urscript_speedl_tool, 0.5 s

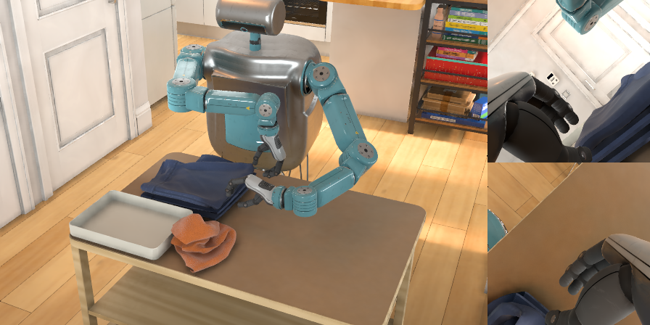R 57 952 1749, -51 83 24, 75 56 -35, 32, tips 15 23 124, 21 70 125, 4 70 125. L -22 954 1563, -68 67 31, 60 75 -28, 30, tips 15 -24 124, 21 -69 125, 4 -69 126. Base. Camera 1829, 0 47 88, 100 0 0

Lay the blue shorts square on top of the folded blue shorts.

speedl(in_tool([-0.010, -0.025, -0.027, -0.13, 0.00, 0.00]), a=5) # right
rq_move(228) # right
set_thumb([0.000, 0.025, 0.000]) # right
set_index([0.000, -0.025, 0.000]) # right
set_middle([0.000, -0.024, 0.000]) # right
speedl(in_tool([0.000, 0.000, 0.000, 0.00, 0.00, 0.00]), a=5) # left
rq_move(175) # left
set_thumb([0.000, 0.000, 0.000]) # left
set_index([0.000, 0.000, 0.000]) # left
set_middle([0.000, 0.000, 0.000]) # left
set_base([0.000, 0.000, 0.000])
